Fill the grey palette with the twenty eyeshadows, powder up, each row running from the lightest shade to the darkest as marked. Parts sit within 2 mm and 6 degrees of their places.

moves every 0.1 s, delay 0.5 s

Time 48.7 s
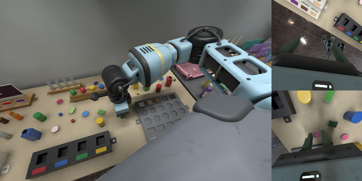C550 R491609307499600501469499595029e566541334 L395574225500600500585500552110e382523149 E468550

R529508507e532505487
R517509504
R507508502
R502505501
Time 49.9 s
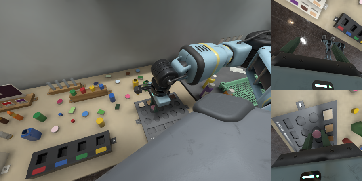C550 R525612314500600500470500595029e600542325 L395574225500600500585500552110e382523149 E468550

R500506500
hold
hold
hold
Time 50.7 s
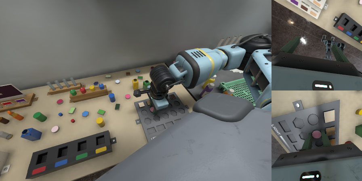C550 R525617314500600501470499595029e599545326 L395574225500600500585500552110e382523149 E468550

R500500500
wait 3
R500500500500500500510
R500500500500500500505
hold
hold
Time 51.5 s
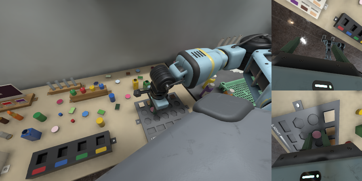C550 R525617314500600500470500595029e599545325 L395574225500600500585500552110e382523149 E468550

hold
hold
R500499500
R500490503
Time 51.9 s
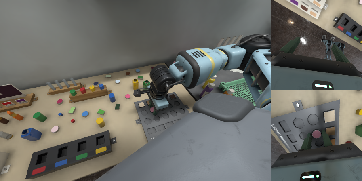C550 R525617314500600500470500595034e599545325 L395574225500600500585500552110e382523149 E468550

R501481508500501500500
R503474519500502500500
R503470529500502500500
R504471538500502500500
R505474543500502500500
R505478547500503500500
R505483549500503499500e496492502
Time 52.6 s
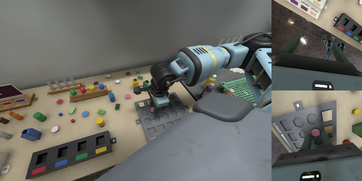C550 R525612317500600500471500596034e601542325 L395574225500600500585500552110e382523149 E468550

R505490551500503499500e492493504
R506495552500503500500
R506497553
R506497553501503500500
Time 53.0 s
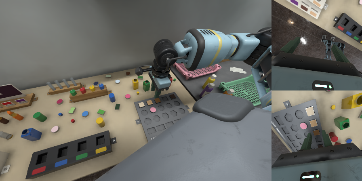C550 R527600333500600500474500597034e604538323 L395574225500600500585500552110e382523149 E468550

R505498553501503500500
R505498552501503500500
R505498553501503500500
R505499552
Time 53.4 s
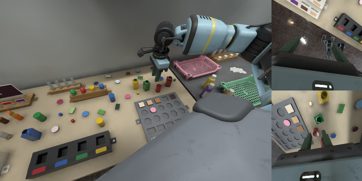C550 R530596355500600499479501598034e600537325 L395574225500600500585500552110e382523149 E468550

R505503548501501500500
R504510542501501500500
R503522531
R501532519
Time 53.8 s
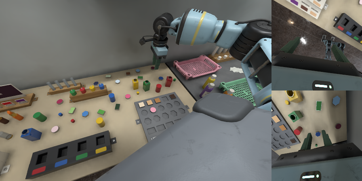C550 R533594378500600499483501599034e590537329 L395574225500600500585500552110e382523149 E468550

R500533509
R500527503
R500516500
R499507500
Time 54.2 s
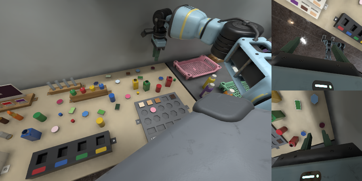C550 R535597397499600499485501599034e576540333 L395574225500600500585500552110e382523149 E468550

hold
hold
hold
R500504499500500500507
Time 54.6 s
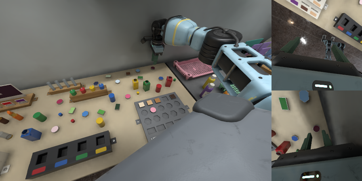C550 R535609401500600500485500599034e572545333 L395574225500600500585500552110e382523149 E468550

R500508499
R500512500
R500514500
R500515500
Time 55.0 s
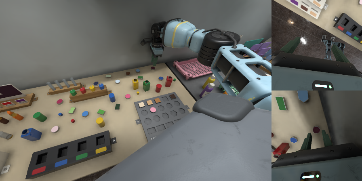C550 R535610401500600500485500599034e572545333 L395574225500600500585500552110e382523149 E468550

R500514500
R499510500
R500506500
R500503500
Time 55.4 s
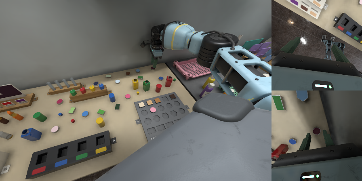C550 R535615400500600500485500599041e571548333 L395574225500600500585500552110e382523149 E468550

hold
hold
hold
R500500500500500500485
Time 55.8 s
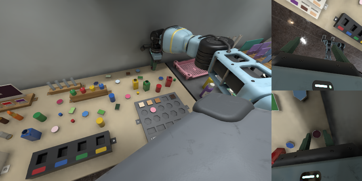C550 R535619400500600500485500599041e570550333 L395574225500600500585500552110e382523149 E468550

hold
hold
hold
R500499500
R500498500
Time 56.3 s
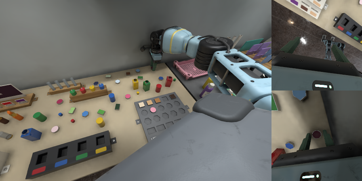C550 R535620400500600500485500599036e570550333 L395574225500600500585500552110e382523149 E468550

R500492500e501492501
R500482500
R501469499
R501458499
R502456494
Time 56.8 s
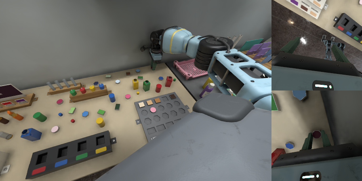C550 R535619400500600500485500599029e570550333 L395574225500600500585500552110e382523149 E468550

R504461486
R509472475
R512484465500499500500
R514493456499498500500
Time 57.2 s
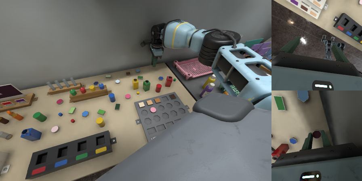C550 R535607400500600500485500599029e573543333 L395574225500600500585500552110e382523149 E468550

R515498451499498500500
R516500449499497500500
R516500448499497500500
R516500448499497500500e536500479
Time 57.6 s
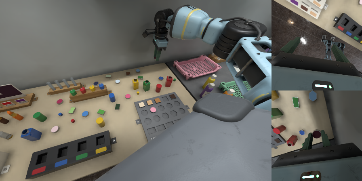C550 R538594390500600501484499599029e587537330 L395574225500600500585500552110e382523149 E468550

R516501448500497500500e534500477
R516504449500497500500
R515508450499497500500
R514515452498497500500
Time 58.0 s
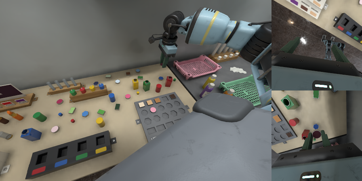C550 R545593369500600500480500598029e606537322 L395574225500600500585500552110e382523149 E468550

R514522455499497500500
R513527459499497500500
R511527463499497500500
R509524471
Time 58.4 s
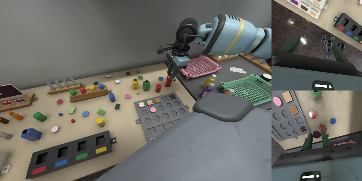C550 R551595347500600501476499597029e620539311 L395574225500600500585500552110e382523149 E468550

R506518482500499500500
R502512491500499500500
R501508496
R500505499
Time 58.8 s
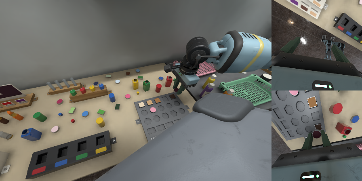C550 R556605329500600500472500596029e628542302 L395574225500600500585500552110e382523149 E468550

hold
hold
R500500501
hold
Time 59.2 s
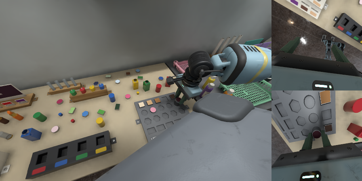C550 R558611324500600500470500596029e630543300 L395574225500600500585500552110e382523149 E468550

R500500500
hold
R500502500
R500507500
R500512499
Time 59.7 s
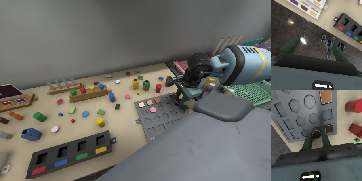C550 R558611324500600500470500596029e630543300 L395574225500600500585500552110e382523149 E468550

R500512500
R500510500
R500507500
R500504500
R500502500
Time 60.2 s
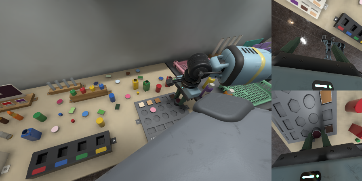C550 R558613324500600500470500596029e630543300 L395574225500600500585500552110e382523149 E468550

hold
hold
R500501500500500500505
hold
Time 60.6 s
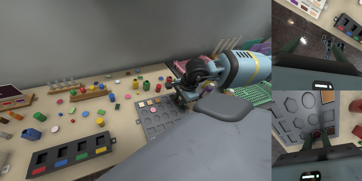C550 R558617324500600500470500596029e629544301 L395574225500600500585500552110e382523149 E468550

hold
hold
R500499500
R500498500
R500492500
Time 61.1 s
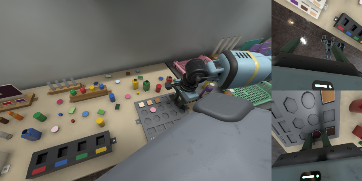C550 R558618324500600500470500596034e629544301 L395574225500600500585500552110e382523149 E468550

R500482500
R500470500
R500458499
R500455499
R500462500
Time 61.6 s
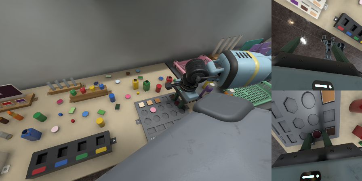C550 R558617323500600500470500596034e630543301 L395574225500600500585500552110e382523149 E468550

R500474500
R500487500
R500495500
hold
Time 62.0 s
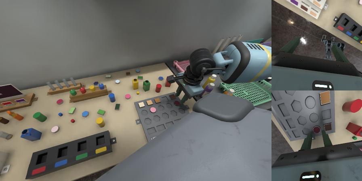C550 R558602324500600501471499596034e631542299 L395574225500600500585500552110e382523149 E468550

hold
hold
B500501500
B502504501
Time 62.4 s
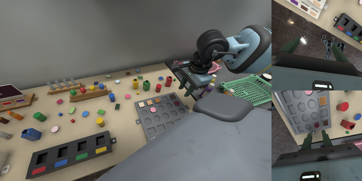C550 R558593324500600500471500596034e631541299 L395574225500600500585500552110e382523149 E468550

B504508502
B506513502
B507518503
B509523504
B510527504
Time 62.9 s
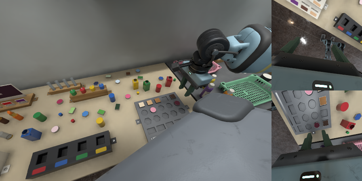C550 R558593324500600500470500596034e631541299 L395574225500600500585500552110e382523149 E468550

B512530504
B513532505
B514534506
B515536506
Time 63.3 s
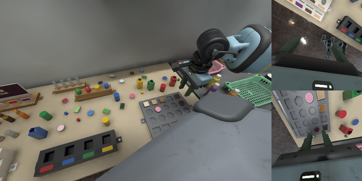C550 R558593324500600500470500596034e631541299 L395574225500600500585500552110e382523149 E468550

B515537506
B515538507
B515538507
B515537506
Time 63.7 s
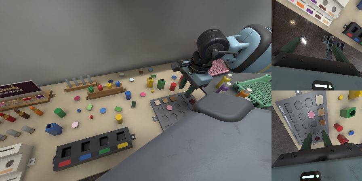C550 R558593323500600500471500596034e631541299 L395574225500600500585500552110e382523149 E468550

B514535506
B513533505
B512530505
B511527504
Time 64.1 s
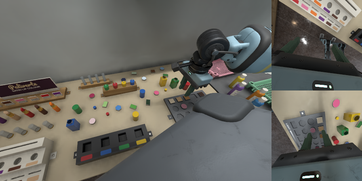C550 R558593324500600500471500596034e631541299 L395574225500600500585500552110e382523149 E468550

B510524504
B508520504
B506515503
B504510502
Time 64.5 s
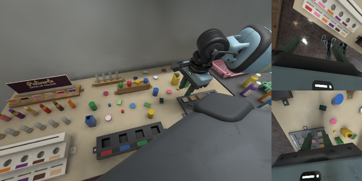C550 R558592324500600500471500596034e631541299 L395574225500600500585500552110e382523149 E468550

B503506501
hold
hold
hold
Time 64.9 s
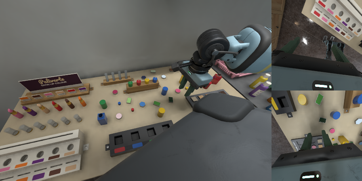C550 R558592324500600500471500596034e631541299 L395574225501600500585500552110e382523149 E468550

hold
hold
hold
R500500501
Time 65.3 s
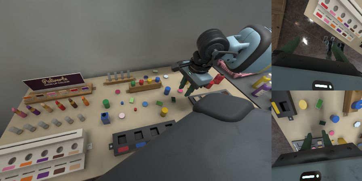C550 R558593323500600500471500596034e631541299 L395574225500600500585500552110e382523149 E468550

R501500504
R502500512500501500500
R504500523500502500500
R506501535500504500500
